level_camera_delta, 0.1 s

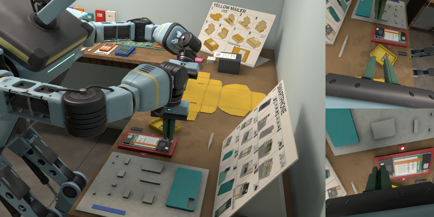R 44 596 922, 0 100 0, -98 0 19, 8. L 77 550 1137, -21 70 -68, -95 1 30, 20. Base. Camera 676, 2 48 88, 100 -4 0

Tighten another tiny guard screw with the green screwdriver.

R500500500500443499492 L500500500 B500500500
